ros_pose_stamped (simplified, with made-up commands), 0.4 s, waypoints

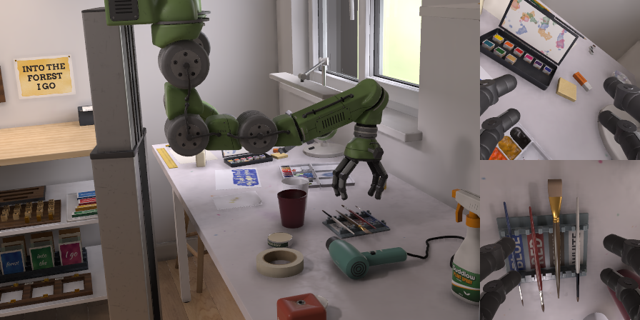R 511 -138 109, -13 -8 -99, -96 -26 15, 80, tips 18 -48 146, 18 48 147, -18 48 147, -18 -48 146. L 390 465 120, -37 86 -34, 72 50 49, 79, tips 18 48 147, 18 -48 146, -18 -48 146, -18 48 146. Base. Camera 170 -1657 649, 2 96 -27, 100 -4 -5
right_pose: {position: {x: 0.5111, y: -0.1380, z: 0.1087}, orientation: {x: 0.792, y: -0.605, z: -0.028, w: 0.070}}
right_gripper: {position: 0.0803}
right_thumb: {thumb_x: 0.0184, thumb_y: -0.0482, thumb_z: 0.1462}
right_index: {index_x: 0.0184, index_y: 0.0480, index_z: 0.1466}
right_middle: {middle_x: -0.0184, middle_y: 0.0484, middle_z: 0.1468}
right_ring: {ring_x: -0.0184, ring_y: -0.0481, ring_z: 0.1464}
left_pose: {position: {x: 0.3896, y: 0.4653, z: 0.1200}, orientation: {x: -0.250, y: -0.778, z: -0.434, w: 0.378}}
left_gripper: {position: 0.0793}
left_thumb: {thumb_x: 0.0184, thumb_y: 0.0476, thumb_z: 0.1467}
left_index: {index_x: 0.0184, index_y: -0.0477, index_z: 0.1463}
left_middle: {middle_x: -0.0184, middle_y: -0.0477, middle_z: 0.1463}
left_ring: {ring_x: -0.0184, ring_y: 0.0479, ring_z: 0.1463}
base: {forward: 0.0000, left: 0.0000, turn_left: 0.000}

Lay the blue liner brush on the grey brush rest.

right_pose: {position: {x: 0.5126, y: -0.1747, z: 0.1353}, orientation: {x: 0.795, y: -0.605, z: 0.019, w: 0.041}}
right_thumb: {thumb_x: 0.0184, thumb_y: -0.0483, thumb_z: 0.1462}
right_index: {index_x: 0.0184, index_y: 0.0476, index_z: 0.1467}
right_middle: {middle_x: -0.0184, middle_y: 0.0480, middle_z: 0.1464}
left_pose: {position: {x: 0.3899, y: 0.4654, z: 0.1199}, orientation: {x: -0.250, y: -0.778, z: -0.434, w: 0.378}}
left_gripper: {position: 0.0795}
left_thumb: {thumb_x: 0.0184, thumb_y: 0.0473, thumb_z: 0.1467}
left_index: {index_x: 0.0184, index_y: -0.0479, index_z: 0.1463}
left_middle: {middle_x: -0.0184, middle_y: -0.0479, middle_z: 0.1463}
left_ring: {ring_x: -0.0184, ring_y: 0.0481, ring_z: 0.1463}
base: {forward: -0.0002, left: 0.0000, turn_left: 0.000}
